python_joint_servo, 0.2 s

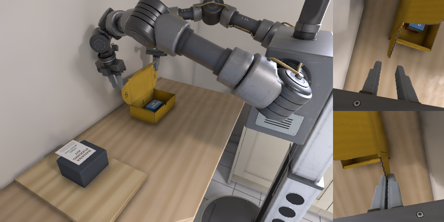R joints 109 4 -132 49 -60 51 -127, 676 -138 1080, -6 22 -97, 100 1 -6, 2. L joints 113 9 -135 55 -55 53 -120, 674 176 1109, -5 -24 -97, -99 -9 7, 26. Torso joints 794. Base. Camera 100 785 1517, 40 -73 -55, -87 -49 3
right.servo_j([1.894, 0.068, -2.304, 0.851, -1.042, 0.896, -2.221])
right.gripper.move(0.002)
left.servo_j([1.979, 0.156, -2.360, 0.955, -0.964, 0.932, -2.095])
left.gripper.move(0.026)
torso.move(0.794)
base.move(0.000, 0.000, 0.000)

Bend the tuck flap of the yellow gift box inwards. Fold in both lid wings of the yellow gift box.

right.servo_j([1.892, 0.065, -2.307, 0.848, -1.042, 0.900, -2.222])
right.gripper.move(0.000)
left.servo_j([1.937, 0.103, -2.372, 0.911, -0.959, 0.938, -2.176])
left.gripper.move(0.023)
